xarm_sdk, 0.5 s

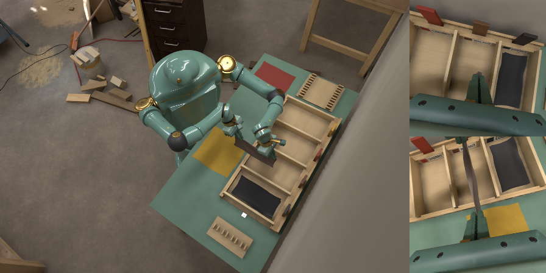R 409 116 1000, 45 19 -87, 39 -92 0, 2. L 591 195 999, 38 16 -91, 40 -92 0, 2. Base. Camera 980 -291 2396, -43 16 -89, 51 86 -9
right.set_servo_cartesian([409.0, 116.1, 999.7, 180.0, -29.2, 22.8])
right.set_gripper_position(17)
left.set_servo_cartesian([590.8, 195.0, 999.1, 179.8, -24.4, 23.4])
left.set_gripper_position(17)
base.move(0.0, 0.0, 0.0)

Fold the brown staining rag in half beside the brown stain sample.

right.set_servo_cartesian([447.4, 145.8, 1000.4, 183.9, -29.1, 23.0])
right.set_gripper_position(23)
left.set_servo_cartesian([626.0, 228.7, 1000.8, 175.8, -24.6, 24.0])
left.set_gripper_position(0)
base.move(-0.1, 0.0, 0.0)
